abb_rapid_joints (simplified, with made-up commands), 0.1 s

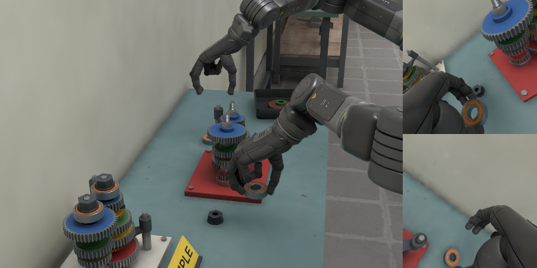R joints 120 33 -102 95 -105 71 -114, 587 -116 986, 0 0 -100, 100 0 0, 63, tips 15 8 125, 24 85 126, 6 86 126, -10 41 66, -22 39 60. L joints 124 60 -114 134 62 -71 80, 439 208 908, 0 0 -100, -100 0 0, 38, tips 15 -19 124, 23 -73 125, 5 -72 125, -9 -41 57, -21 -40 52. Torso joints 203. Base. Camera 326 1105 1435, 22 -88 -42, -97 -23 -2
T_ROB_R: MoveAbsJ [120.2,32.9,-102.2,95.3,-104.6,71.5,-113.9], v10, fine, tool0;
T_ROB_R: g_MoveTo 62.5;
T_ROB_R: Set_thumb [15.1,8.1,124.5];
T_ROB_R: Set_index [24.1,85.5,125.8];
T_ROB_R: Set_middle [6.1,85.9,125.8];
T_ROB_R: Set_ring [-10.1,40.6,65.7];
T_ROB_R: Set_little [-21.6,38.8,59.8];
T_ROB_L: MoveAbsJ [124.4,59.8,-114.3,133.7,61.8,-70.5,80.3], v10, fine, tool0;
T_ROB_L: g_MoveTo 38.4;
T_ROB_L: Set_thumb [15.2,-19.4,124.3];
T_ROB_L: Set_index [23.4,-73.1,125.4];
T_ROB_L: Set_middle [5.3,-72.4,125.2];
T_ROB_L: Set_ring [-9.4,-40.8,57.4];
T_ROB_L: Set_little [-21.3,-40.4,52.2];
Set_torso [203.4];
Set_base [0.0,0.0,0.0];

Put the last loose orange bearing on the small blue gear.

T_ROB_R: MoveAbsJ [115.7,36.2,-104.8,94.7,-109.0,66.2,-115.4], v400, fine, tool0;
T_ROB_R: g_MoveTo 63.1;
T_ROB_R: Set_thumb [15.1,8.2,124.5];
T_ROB_R: Set_index [24.0,86.0,125.7];
T_ROB_R: Set_middle [6.0,86.4,125.8];
T_ROB_R: Set_ring [-10.1,40.3,65.8];
T_ROB_R: Set_little [-21.4,38.6,60.0];
T_ROB_L: MoveAbsJ [130.9,54.8,-110.4,129.0,72.9,-73.3,77.3], v400, fine, tool0;
T_ROB_L: g_MoveTo 23.1;
T_ROB_L: Set_thumb [19.2,-61.4,108.3];
T_ROB_L: Set_index [21.4,-50.1,118.4];
T_ROB_L: Set_middle [5.3,-51.4,117.2];
T_ROB_L: Set_ring [-10.4,-41.6,56.7];
T_ROB_L: Set_little [-21.0,-40.4,52.0];
Set_base [-0.2,0.1,0.0];
